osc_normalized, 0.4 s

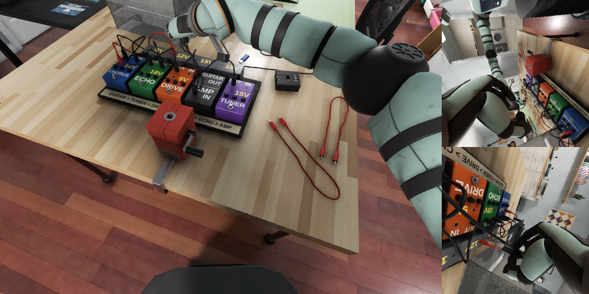R 743 84 186, 84 2 -55, -3 100 -2, 2, tips 15 28 89, 16 47 92, 6 38 53. L 499 419 300, 73 -23 -64, 30 96 0, 13, tips 14 -21 90, 14 -57 92, 5 -37 62. Base. Head -1 44. Camera 192 1 474, 54 -2 -84, -2 -100 1

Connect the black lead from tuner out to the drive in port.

[0.032, 0.023, -0.131, 0.009, -0.037, -0.007, 1.00, -0.002, -0.038, 0.024, -0.006, 0.032, 0.027, 0.000, 0.000, 0.000, 0.000, 0.000, 0.000, 0.000, 0.000, 0.000, 0.67, 0.000, 0.000, 0.000, 0.000, 0.000, 0.000, 0.000, 0.000, 0.000, 0.000, 0.000, 0.000, 0.000, 0.000]
